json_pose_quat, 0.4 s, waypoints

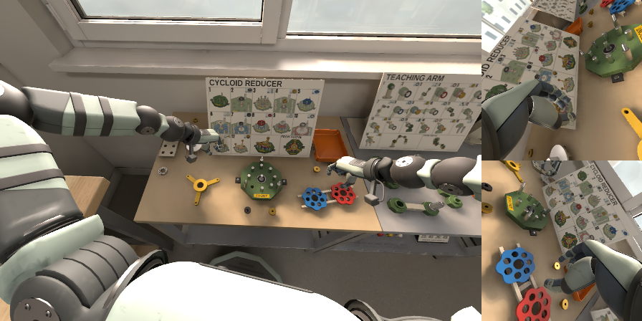R 452 -226 121, 0 1 -100, 71 71 1, 26, tips 13 12 105, 12 66 105, 5 36 62, -9 34 56. L 493 197 100, 4 -3 -100, -76 65 -5, 19, tips 13 -23 104, 20 -55 105, 5 -55 105, -8 -34 55. Base. Head 12 56. Camera 123 15 636, 54 12 -83, 21 -98 0
{"right": {"position": [0.452, -0.226, 0.121], "rotation": [0.001, 0.382, 0.924, 0.003], "gripper": 0.026, "thumb": [0.013, 0.012, 0.105], "index": [0.012, 0.066, 0.105], "middle": [0.005, 0.036, 0.062], "ring": [-0.009, 0.034, 0.056]}, "left": {"position": [0.493, 0.197, 0.100], "rotation": [0.011, -0.418, 0.908, -0.023], "gripper": 0.019, "thumb": [0.013, -0.023, 0.104], "index": [0.020, -0.055, 0.105], "middle": [0.005, -0.055, 0.105], "ring": [-0.008, -0.034, 0.055]}, "base": [0.000, 0.000, 0.000], "head": [0.213, 0.981]}

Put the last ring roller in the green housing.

{"right": {"gripper": 0.027, "thumb": [0.013, 0.011, 0.105]}, "left": {"position": [0.551, 0.331, 0.085], "rotation": [0.007, -0.507, 0.862, -0.009], "index": [0.020, -0.056, 0.106]}}
